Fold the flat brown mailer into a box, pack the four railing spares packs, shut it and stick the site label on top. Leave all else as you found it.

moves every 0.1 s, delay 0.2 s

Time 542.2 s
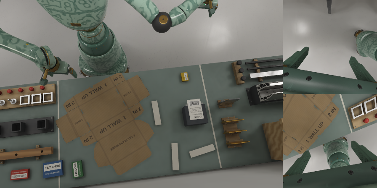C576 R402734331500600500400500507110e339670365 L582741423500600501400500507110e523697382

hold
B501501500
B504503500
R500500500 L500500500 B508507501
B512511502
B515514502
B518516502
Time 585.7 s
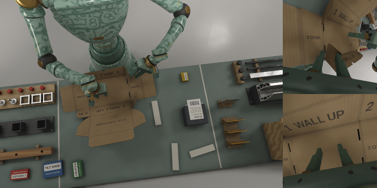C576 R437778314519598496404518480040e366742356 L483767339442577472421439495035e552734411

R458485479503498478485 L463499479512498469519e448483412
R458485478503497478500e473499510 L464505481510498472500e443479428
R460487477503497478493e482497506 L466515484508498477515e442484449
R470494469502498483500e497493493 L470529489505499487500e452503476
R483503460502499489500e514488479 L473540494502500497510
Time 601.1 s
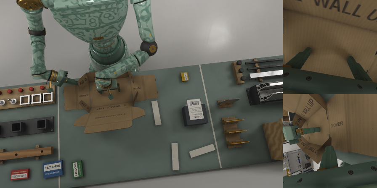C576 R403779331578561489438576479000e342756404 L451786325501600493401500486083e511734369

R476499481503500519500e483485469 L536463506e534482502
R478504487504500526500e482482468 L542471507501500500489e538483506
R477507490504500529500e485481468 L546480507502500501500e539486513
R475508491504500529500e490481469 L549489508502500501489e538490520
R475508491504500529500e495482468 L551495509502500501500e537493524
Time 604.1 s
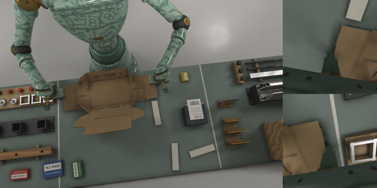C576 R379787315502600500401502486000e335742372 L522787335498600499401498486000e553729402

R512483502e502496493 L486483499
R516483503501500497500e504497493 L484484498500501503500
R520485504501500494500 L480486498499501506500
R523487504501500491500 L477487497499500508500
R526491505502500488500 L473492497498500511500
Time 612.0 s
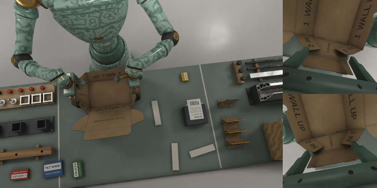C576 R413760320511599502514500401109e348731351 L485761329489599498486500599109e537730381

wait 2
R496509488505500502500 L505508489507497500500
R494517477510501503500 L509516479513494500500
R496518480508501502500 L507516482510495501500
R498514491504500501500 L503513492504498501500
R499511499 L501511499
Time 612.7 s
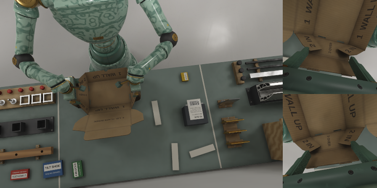C576 R411765313508599511513510401109e352731349 L487765324489599510480488597109e533729376

R501510502 L498509502
R501506507500498500500 L496506506500501500500
R502504513501495500500 L494504512501504501500
R504504517502493499500e498507506 L492504515502506501500e500506505
R504504518502492499500 L492504515503507501500
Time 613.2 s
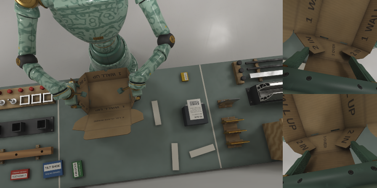C576 R411769314507599512515511402109e352733351 L487769324488599511480487597109e533731378

R504505517503491499500 L492505515503508502500
R503506516504490500500 L492506514504508502496
R502507516504489500500 L493507514504509502500
R502507514503490499500e495499501 L494507512503510501500
R501506510498494498500 L497506508498506500500
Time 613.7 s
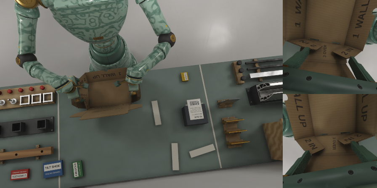C576 R413770323507599514531512405109e351735353 L483770332487598514493485599104e533733380

R500506504494498498500 L499506503493502500500
R500505502496499498500 L500505501
R501506500 L499507501499500500497
R502507498501501500500 L499508498500500500500
R503506497501502500495 L499508496500499500496
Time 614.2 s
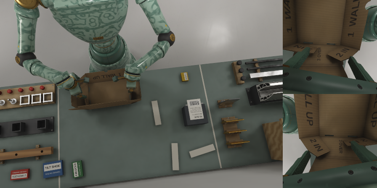C576 R413772326509599511538507408109e349737356 L482772335488599511501489599104e533736383

R505506496501503500500 L499507495499498501500
R506506495501504499490 L498508494498497501493
R506507494501504499500 L498508494498497501500
R506507495500505499490 L497508496498497501491
R506508495499506499500 L497508496497496501500
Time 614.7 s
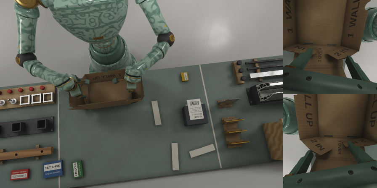C576 R414772324509599515535511407093e351736354 L482772333486598513499487599090e532735381

R506508496499506498491 L497508496496496501491e492513508
R505509496498507498500 L497509496495496500500
R505509497497508498493 L497508497495495500493
R505509498496509498500 L497509498495495500500
R505508498496509498495 L498508497494495500493
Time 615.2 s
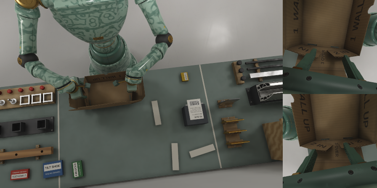C576 R416773322513598512525508404063e352737355 L481773330484598509493490599064e530738383

R504509498495507498500 L498509497492496500500
R502508498494504498495 L498507498492498500494
R501507499496502499500
hold
L500503500499500500500
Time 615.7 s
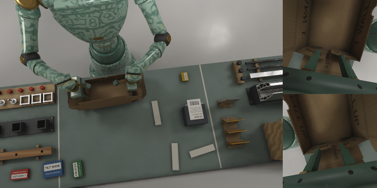C576 R418774320518598501514498401049e352741359 L480775328483598497486500599050e528743387

hold
hold
L501495501
L502488501499499499510
L504491500496492497500
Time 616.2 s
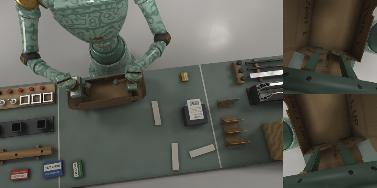C576 R418774320518598500514498401049e352741359 L480775328482598496486501599050e529742387

L506500499495485495500e501504507
L505507500497489497500
L501510500
L499509499
L499508499
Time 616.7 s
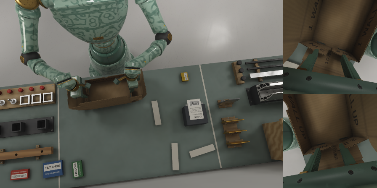C576 R418774320518598500514498401049e352741359 L482774329488599489472508596061e530743390

L497508499500505500500
L496508498499508501500
L496508498499506501500
hold
hold
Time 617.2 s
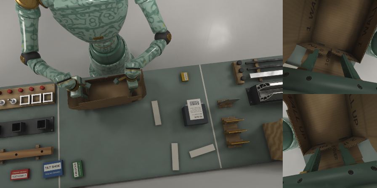C576 R418774320518598500514497401049e352741359 L481774329486598489478508597060e529743389

R496495502e497499500
R492484503502502500479e491493496
R491473502506512498500
R493467502511522495471
R493467502514526494500
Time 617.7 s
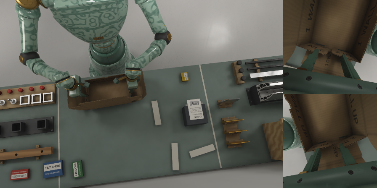C576 R416769321518598501510500400028e348737357 L481774329486598490479507598060e529743389

R491469500515527494500
R483479496515527494500
R475490493515528494495e475492510
R470497491515527494500e475497516
R468500489514527494500
